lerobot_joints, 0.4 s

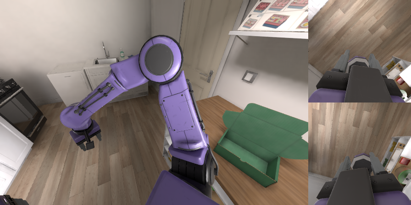R joints 157 12 21 111 -20 -51 61, 501 -165 171, 21 -1 -98, -17 -98 -3, 60. L joints 108 44 82 118 -66 -99 105, 484 112 166, 34 0 -94, -1 -100 0, 60. Torso joints 747. Base. Head -59 36. Camera 96 -75 619, 42 -69 -59, -86 -52 0
{"right_j1.pos": 157.0, "right_j2.pos": 12.5, "right_j3.pos": 21.4, "right_j4.pos": 111.4, "right_j5.pos": -20.4, "right_j6.pos": -50.5, "right_j7.pos": 60.5, "right_grip.pos": 64, "left_j1.pos": 107.9, "left_j2.pos": 43.7, "left_j3.pos": 81.7, "left_j4.pos": 118.5, "left_j5.pos": -65.9, "left_j6.pos": -98.6, "left_j7.pos": 104.9, "left_grip.pos": 64, "t1.pos": 746.8, "forward.pos": 0.0, "left.pos": 0.0, "turn_left.pos": 0.0, "pan.pos": -58.9, "tilt.pos": 36.1}

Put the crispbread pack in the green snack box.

{"right_j1.pos": 157.6, "right_j2.pos": 12.7, "right_j3.pos": 21.2, "right_j4.pos": 112.1, "right_j5.pos": -20.6, "right_j6.pos": -50.3, "right_j7.pos": 60.5, "right_grip.pos": 64, "left_j1.pos": 108.2, "left_j2.pos": 43.7, "left_j3.pos": 81.7, "left_j4.pos": 118.9, "left_j5.pos": -65.7, "left_j6.pos": -98.8, "left_j7.pos": 105.5, "left_grip.pos": 64, "t1.pos": 746.8, "forward.pos": -5.4, "left.pos": 0.0, "turn_left.pos": -1.1, "pan.pos": -58.9, "tilt.pos": 36.1}
